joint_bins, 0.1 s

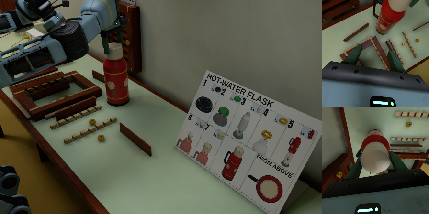R joints 131 11 -87 55 -83 101 114, 623 -90 255, 0 1 -100, -93 -37 0, 72. L joints 109 27 -57 117 -109 99 47, 493 56 265, 42 -28 -86, -55 -83 0, 70. Torso joints 391. Base. Camera 121 -1189 740, 47 70 -54, 83 -56 0

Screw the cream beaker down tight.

128 128 128 129 128 128 129 218 128 128 128 128 128 128 128 162 128 128 128 128
